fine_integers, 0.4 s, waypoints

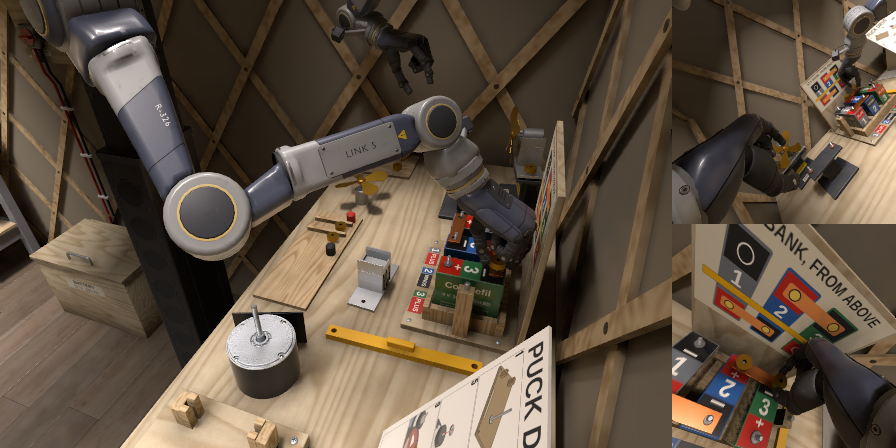R 591 -65 138, 1 1 -100, 100 -4 1, 9, tips 14 30 124, 16 63 125, 7 45 63, -10 43 56, -22 42 51. L 364 346 260, 48 -21 -85, -78 35 -52, 31, tips 15 -15 125, 15 -78 125, 6 -43 74, -10 -41 66, -22 -39 59. Base. Camera 579 -625 574, -34 75 -57, 92 38 -5
59141,-6515,13794,22644,21725,218,880,1434,3021,12355,1646,6343,12497,679,4458,6264,-1005,4303,5572,-2180,4155,5113,36382,34603,26015,-15101,23194,-6514,3060,1517,-1511,12456,1499,-7818,12548,611,-4326,7416,-985,-4058,6564,-2161,-3870,5941,0,0,0

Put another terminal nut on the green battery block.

59141,-6515,13394,22790,21574,219,0,1710,5157,11618,1862,4293,11714,679,4461,6257,-1017,4332,5547,-2118,4080,5135,36356,34591,26024,-15022,23327,-6429,3035,1513,-1460,12457,1496,-7798,12546,612,-4378,7358,-989,-4069,6492,-2127,-3876,5862,-11,-15,2
